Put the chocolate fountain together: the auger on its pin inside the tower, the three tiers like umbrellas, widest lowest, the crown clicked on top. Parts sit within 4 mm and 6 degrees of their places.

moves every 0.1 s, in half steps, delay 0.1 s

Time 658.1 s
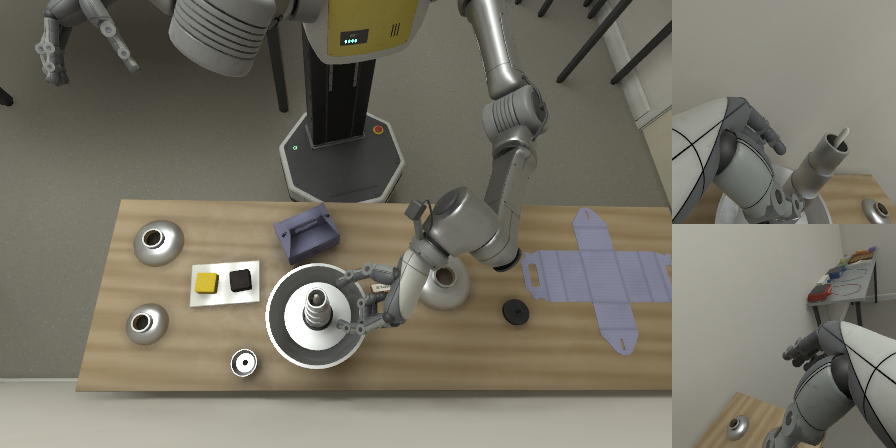C568 R402619364518558421402501478104t509490633i525612635m507613635r489613631e468578348 L509650275417555497496498600032t513483634i516415635m506453580r489456571e596648369

L588524536502484500500t498509500i500491500e585540532
L590532544502482498500
L588534550502478498500
L586538550504476498500
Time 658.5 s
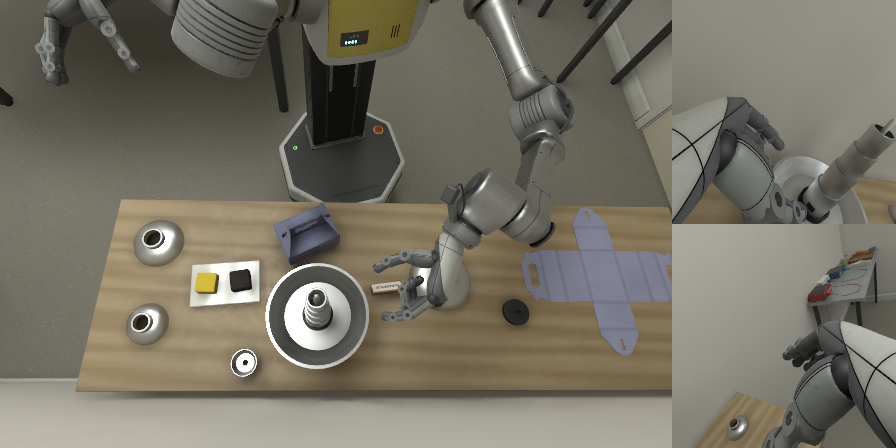C568 R402619364518559421402501478104t509490633i525612635m507613635r489613631e468579348 L527655282418556487483498598045t512491634i516407635m506453580r489456571e614655376

L586540548504476498500
L586542546504474496500e568526551
L586542546504474496500e560530553
L584542544504474498500
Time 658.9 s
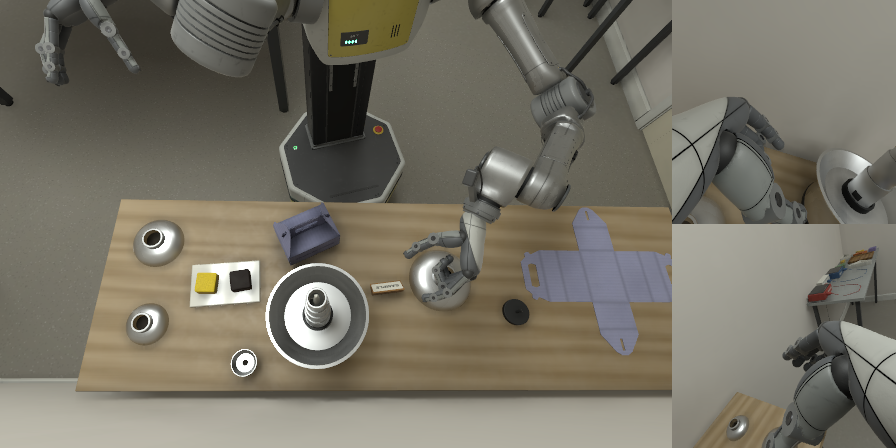C568 R402619364518559421402501478104t509490633i525612635m507613635r489613631e468579348 L546664291423558473464496593046t512492634i516406635m506453580r489456571e632660387

L584542544502476498500
L582542542502478496500
L580542540504480498500
L572538538504484498500
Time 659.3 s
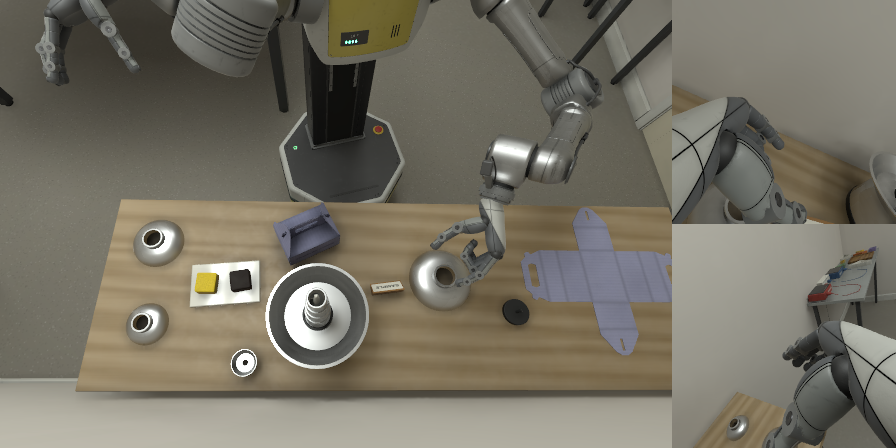C568 R402619364518558421402501478104t509490633i525612635m507613635r489613631e468579348 L564674299430559461448495585046t512492634i516406635m506453580r489456571e644665399

L564534533502488498500
L555530527500492498500
L547528522
L535522518500498500500
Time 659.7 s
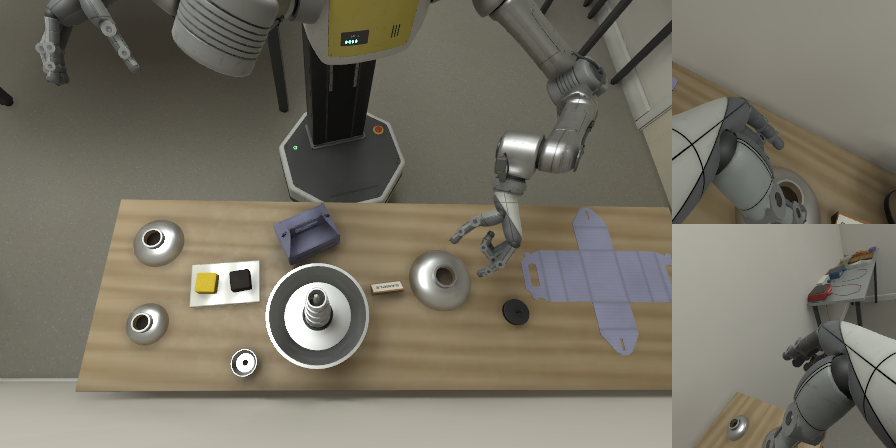C568 R402619364518558421402501478104t509490633i525612635m507613635r489613631e468579348 L577681305434560456441495581046t512492634i516406635m506453580r489456571e652668411

L527518513
L516512507
L508510504
L502504502
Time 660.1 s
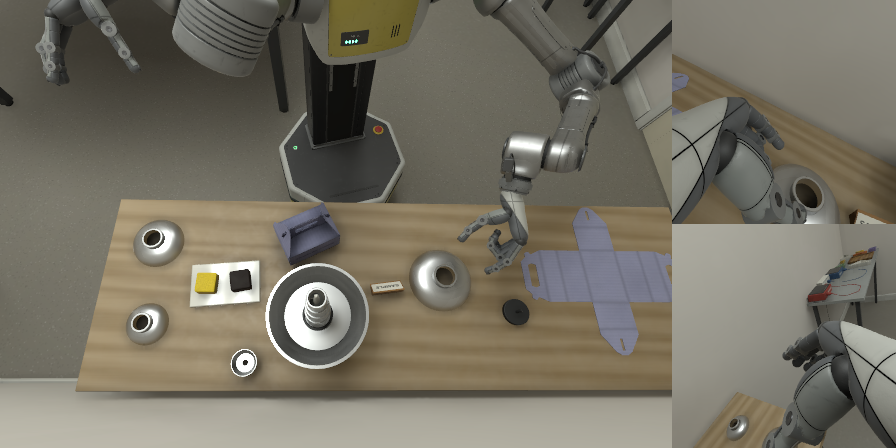C568 R403619364518558421402501478104t509490633i525612635m507613635r489613631e468579348 L582685307434560455441495580046t512492634i516406635m506453580r489456571e655669416

hold
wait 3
L498498502
L498498500
L498498500
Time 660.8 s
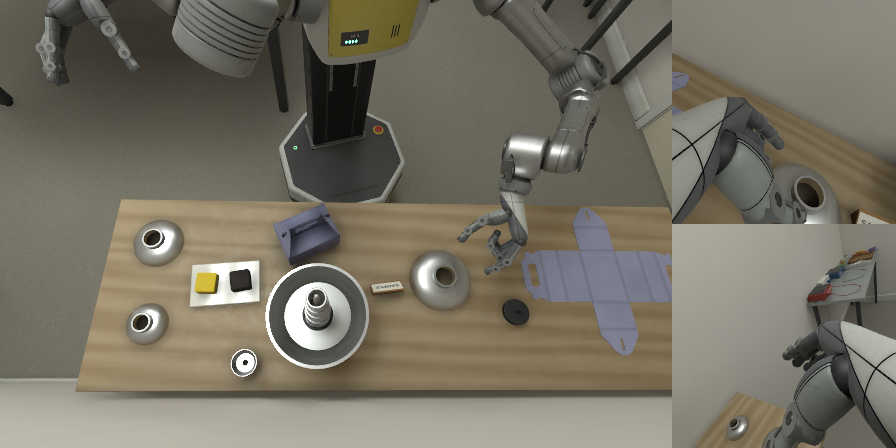C568 R402619364518559421402501478104t509490633i525612635m507613635r489613631e468579348 L582685307434560455441494580046t512492634i516406635m506453580r489456571e655670417

hold
hold
L494506500
L486516493
L475530485
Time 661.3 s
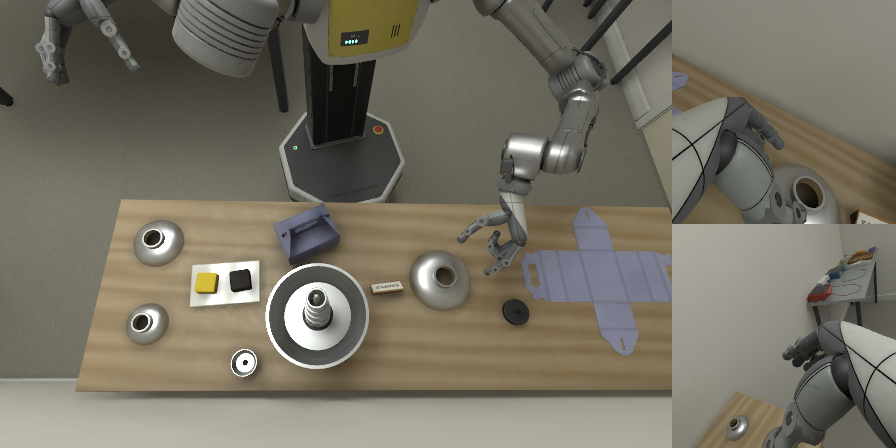C568 R402619364518558421402501478104t509490633i525612635m507613635r489613631e468579348 L582686307434560455441495580046t512492634i516406635m506453580r489456571e655670416

L465540478502500498500
L461544478e461534474
L465538480
L473532485
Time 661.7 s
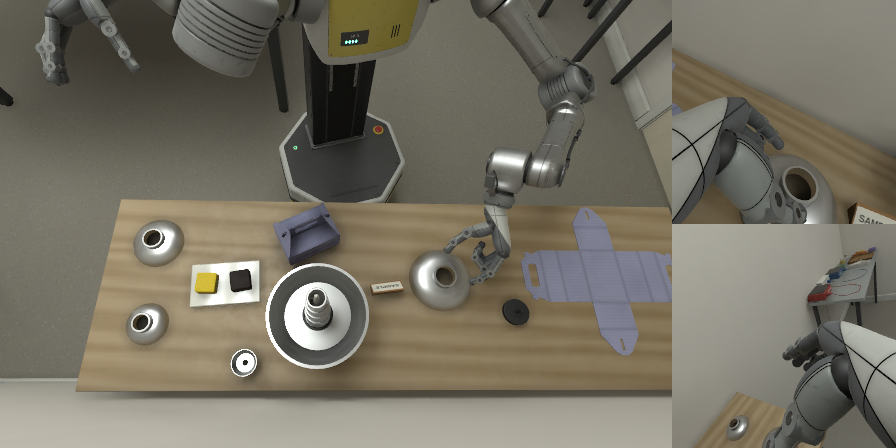C568 R402619364518559421402501478104t509490633i525612635m507613635r489613631e468579348 L575694302434561456441494581046t512492634i516406635m506453580r489456571e649675411

L479524487498500500500
L484516491
L490508498
L498502500
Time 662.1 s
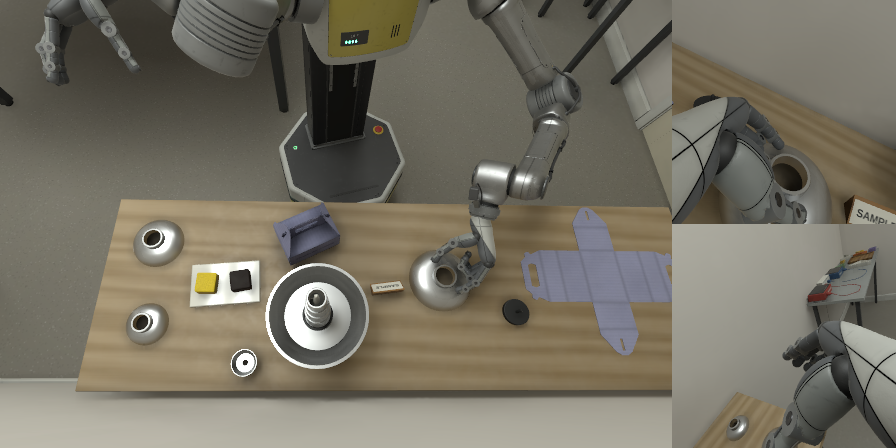C568 R402619364518559421402501478104t509490633i525612635m507613635r489613631e468579348 L570700299434561456441495581046t512492634i516406635m506453580r489456571e644679409

hold
L500498502
hold
Lt500498500i500502500
Lt501495500i500505500
Li500505500
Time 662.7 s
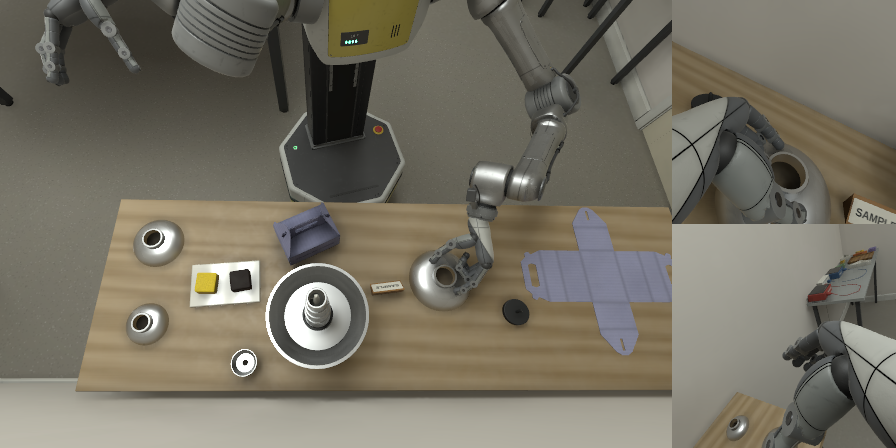C568 R402619364518558421402501478104t509490633i525612635m507613635r489613631e468579348 L570701299434561456441495581045t512491634i516407635m506453580r489456571e643680409

Li500505500
Lt500497500i500505500
Lt500497500i500505500
Li500505500
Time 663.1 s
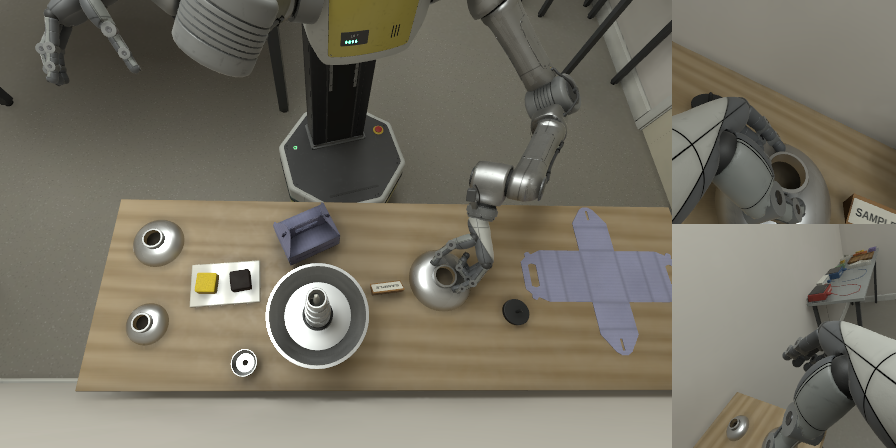C568 R402619364518559421402501478104t509490633i525612635m507613635r489613631e468579348 L570701299434561456441495581037t513487634i516414635m506453580r489456571e643680409

Lt500498500i500505500
Li501500500
Lt500498500i500499500
Lt500501500i500501500
Lt500492499i500511499m500500498r500500499
Lt501482497i502521496m500500496r500500497
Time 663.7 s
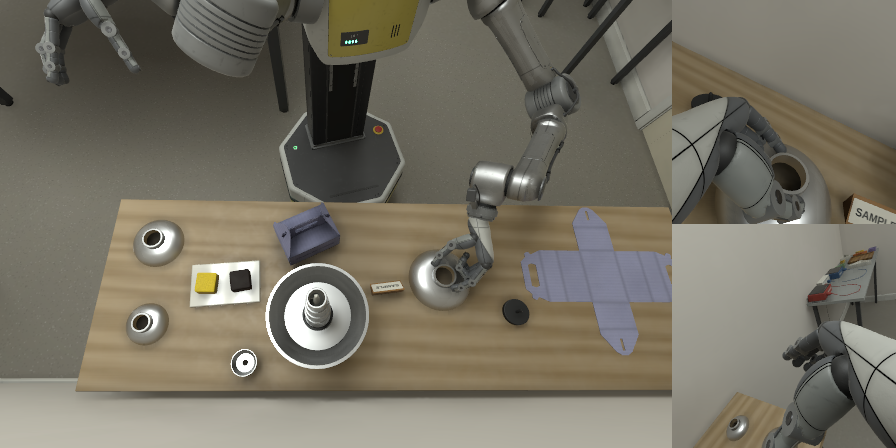C568 R402619364518558421402501478104t509490633i525612635m507613635r489613631e468579348 L570701299434561456441495581034t513485634i516416635m506453580r489456571e643680409

Lt502474495i503526494
Lt502475495m500500497r500500497
Lt502473495i503526494m500500497r500500497
Lt502474495m501500497r500500497
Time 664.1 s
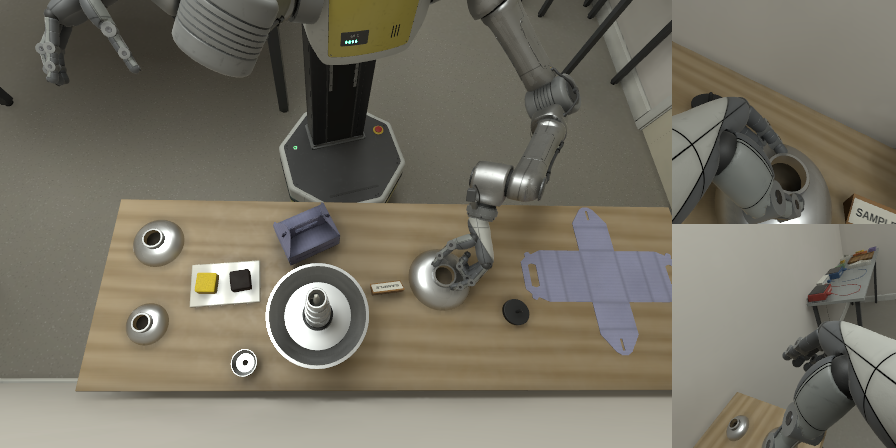C568 R402619364518559421402501478104t509490633i525612635m507613635r489613631e468579348 L570701299434561456441495581030t513483634i517420635m506453576r489456568e643680409

Lt502474494i503526493m501500497r500500497
Lt502473494m500500497r500499497
L500496502t502473494m500500497r500499497
L500486502t502474495m500500497r500499497
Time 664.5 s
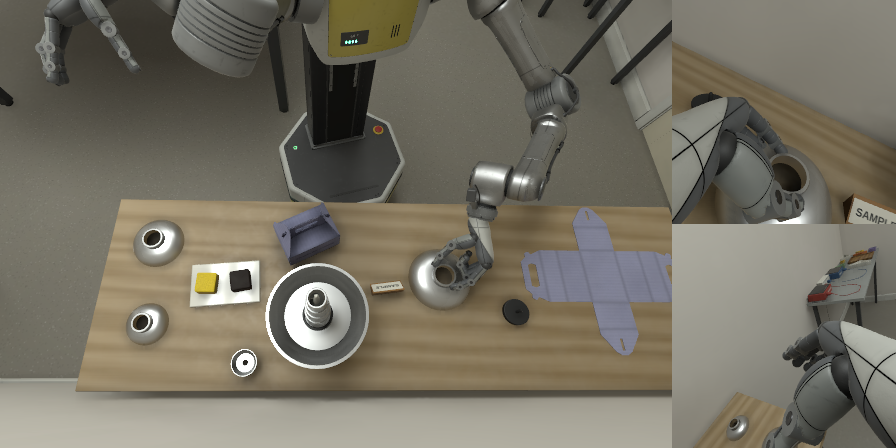C568 R402619364518559421402501478104t509490633i525612635m507613635r489613631e468579348 L570701299434561456441495581030t513483634i517420635m507453572r489456564e643680409

L500470502t502474495m500500497
L496446500500502500500t502474494m500499497r500499498
L488424497500504500500t502473494
L476408493500506500500t502473494r500498499
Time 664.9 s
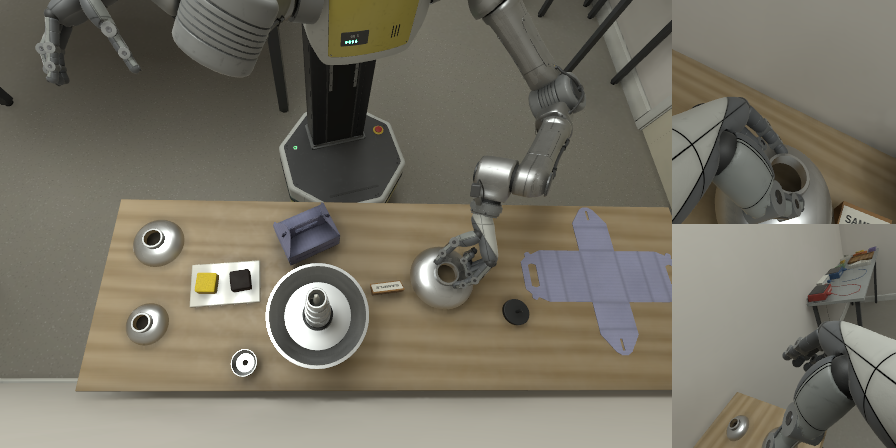C568 R402619364518559421402501478104t509490633i525612635m507613635r489613631e468579348 L569693298434561456442495581031t513483634i517420635m507452568r489455561e644677407

L464400490500508500500t502473494
L455396488500510500500t502473494
L449398486500510500500t502473494
L445400483500512500500t502473494e465450446
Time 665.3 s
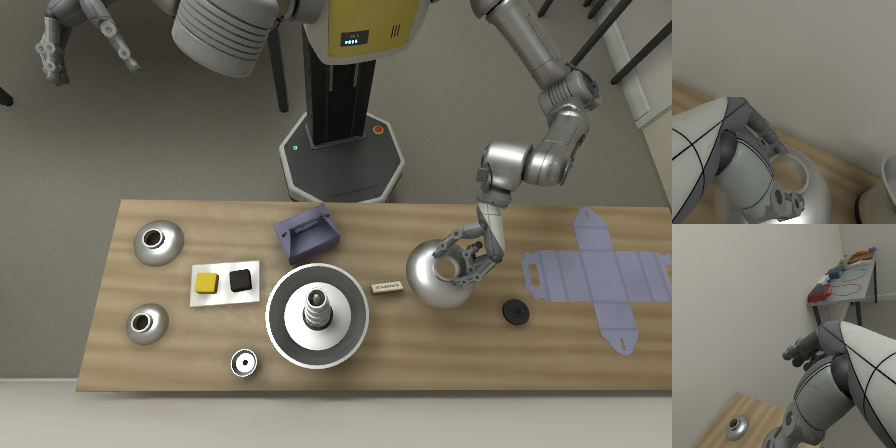C568 R402619364518558421402501478104t509490633i525612635m507613635r489613631e468579348 L561672296431561460447495584031t513483634i517420635m507452568r489453560e642666398

L441404481500512500500t502473494
L441406481500512500500t502473494
L439406481498512500500t502474494
L441406483498512500500t502474494
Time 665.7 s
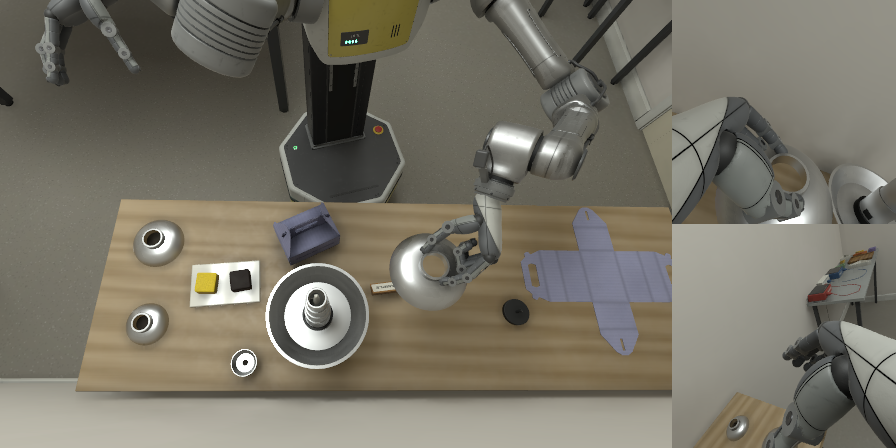C568 R402619364518559421402501478104t509490633i525612635m507613635r489613631e468579348 L548652292428561467454494589031t513483634i517420635m507452568r489453560e634654387

L441404483498512500500t502474494
L443402483500512502500t502473494e444444459
L443404483500512502500t502473495e438444461
L437408481498512500500t502473495e434444465
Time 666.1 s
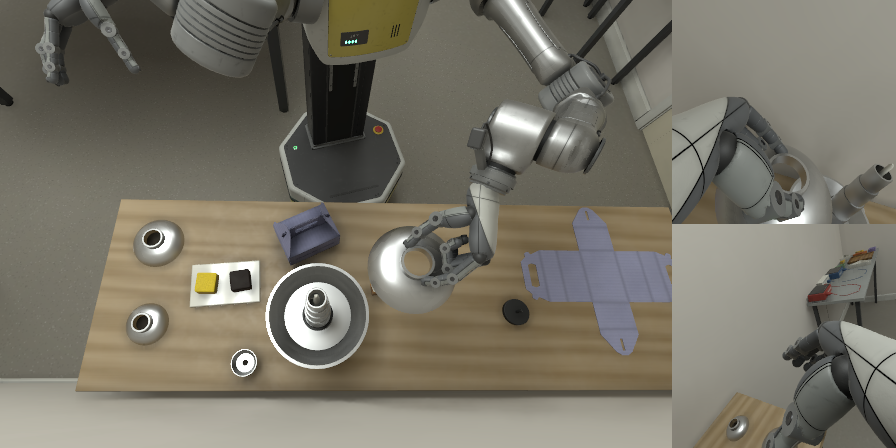C568 R402619364518558421402501478104t509490633i525612635m507613635r489613631e468579348 L535632288425561474463494593031t513483634i517420635m507452568r489453560e624641377

L431416477498510500500t502473495
L423430474498508502500t502473494
L417444472498506502500t502473494
L417462472498506500500t502473494
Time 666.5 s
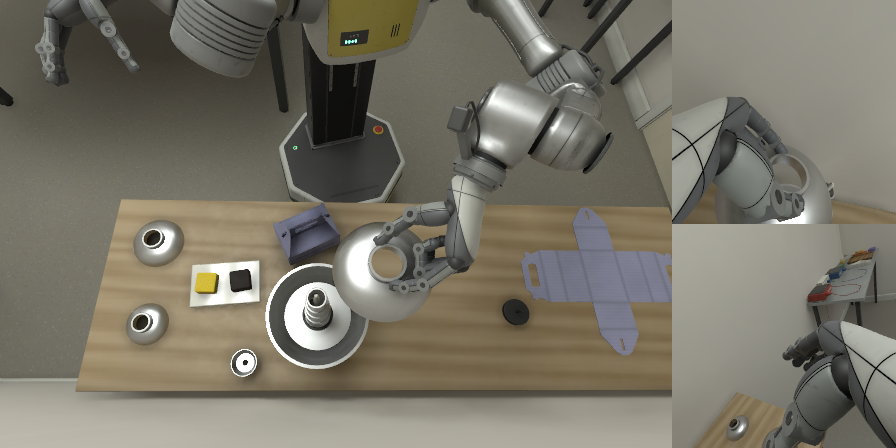C568 R402619364518558421402501478104t509490633i525612635m507613635r489613631e468579348 L519616282424561479470494595031t513483634i517420635m507452568r489453560e608628370

L421480472500504500500t502473494
L431500477t502473494
L445514481498500502500t502473494
L461520486t502473494
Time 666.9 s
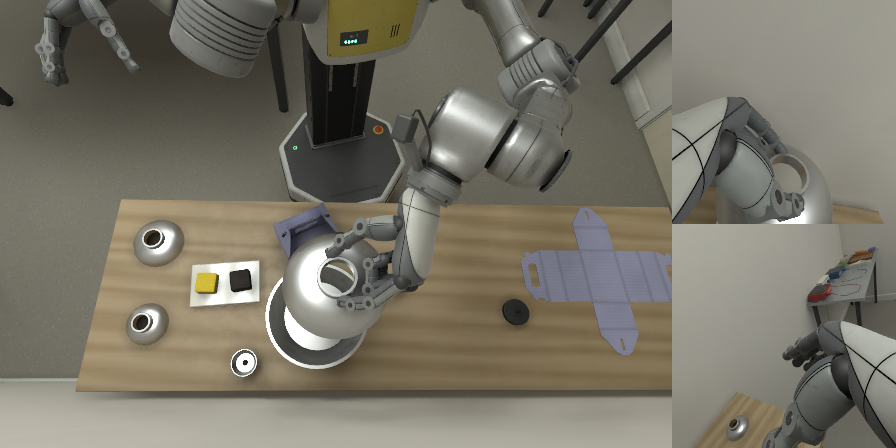C568 R402619364518559421402501478104t509490633i525612635m507613635r489613631e468579348 L503614276423562482473494596031t513483634i517420635m507452568r489453560e591620367

L474524493t502473494
L484518497t502473494
L494510500t502473494
L498502502t502473494
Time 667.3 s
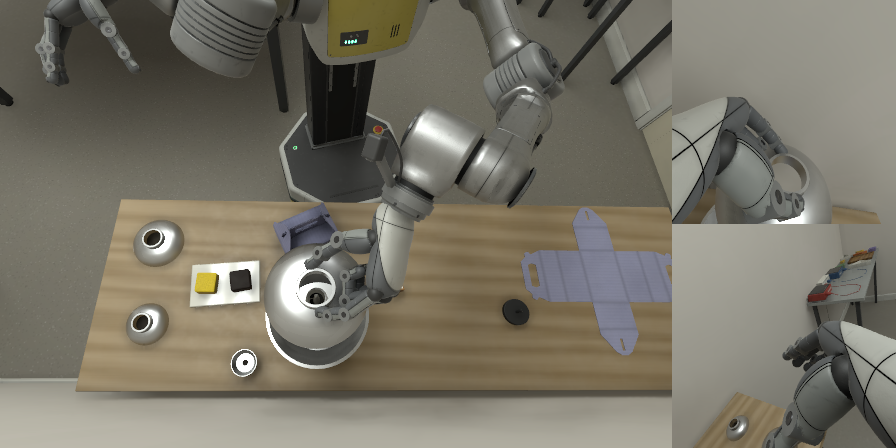C568 R402619364518559421402501478104t509490633i525612635m507613635r489613631e468579348 L497618274423561482473495596031t513483634i517420635m507452568r489453560e585621366

L500500504t502473494
Lt502473494
Lt502473494
Lt502473494
Lt503473494
L504496504t503473494
L506496506t503473494
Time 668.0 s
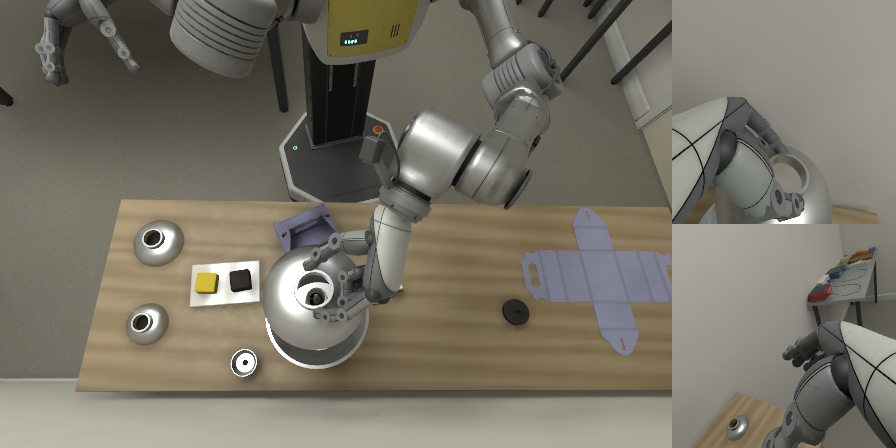C568 R402619364518559421402501478104t509490633i525612635m507613635r489613631e468579348 L497619274423561482473495596031t513483634i517420635m507452568r489453560e585621366

Lt503473494
Lt503473494
Lt503473494
Lt503473494
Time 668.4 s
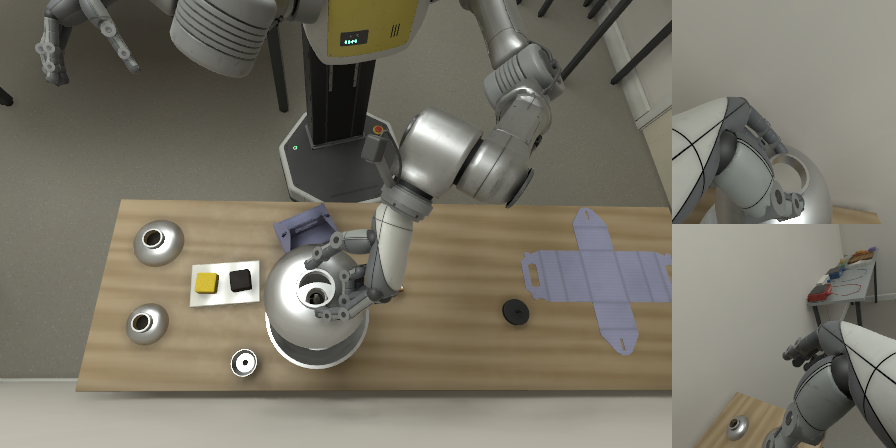C568 R402619364518559421402501478104t509490633i525612635m507613635r489613631e468579348 L497619274423561482473495596031t513483634i517420635m507452568r489453560e585622366

L502502502t503474494
L502514502t503474494
L502530502t503473494e496530498
L502544502t503473494
L502554502t503473494
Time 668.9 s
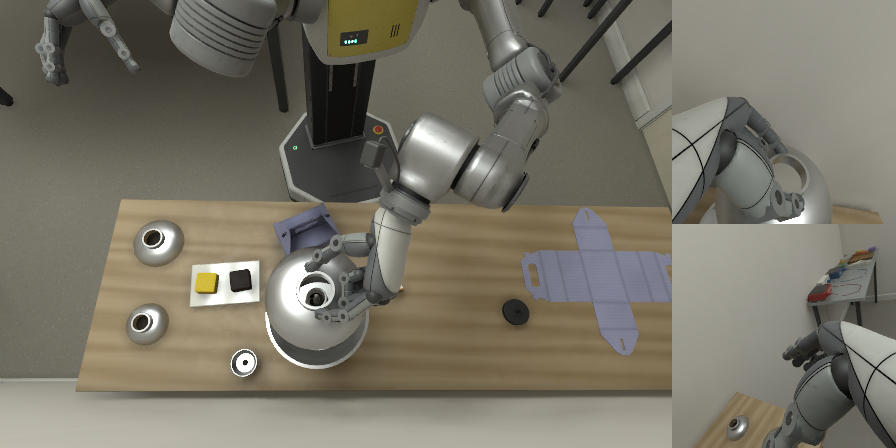C568 R402619364518558421402501478104t509490633i525612635m507613635r489613631e468579348 L497622274423561482473495596031t513483634i517420635m507452568r489453560e585624366

L502554504500498500500t503473495
L502556504t503473495
L502556504t503473494
L502556504t503473494
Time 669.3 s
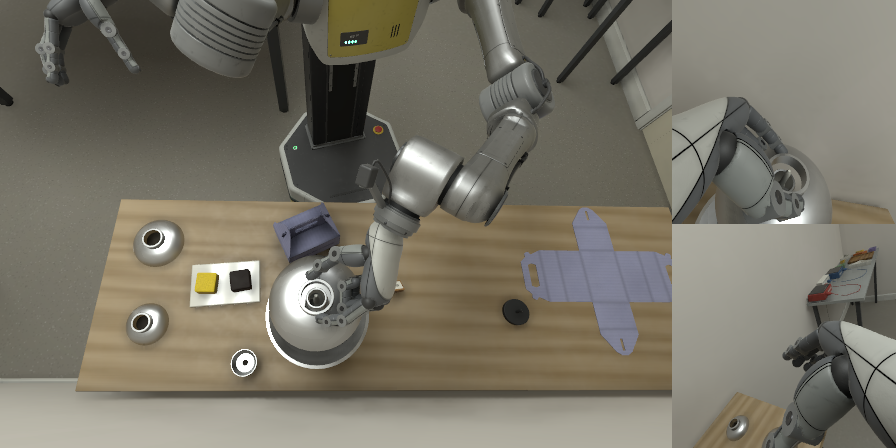C568 R402619364518559421402501478104t509490633i525612635m507613635r489613631e468579348 L497634274423561481472495596031t513483634i517420635m507452568r489453560e587632366

L502556504t503473494
L502550504t503473494
L502540504t503473494
L502528504t503473494
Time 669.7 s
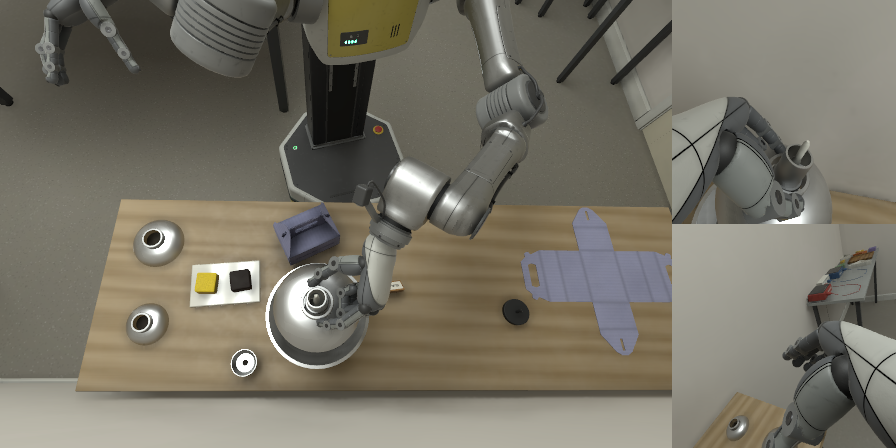C568 R402619364518559421402501478104t509490633i525612635m507613635r489613631e468579348 L497647274423561481472495596031t513483634i517420635m507452568r489453560e589640367

L502516504t503473494
L502508504t503473494
Lt503473494
L502498502t503473494
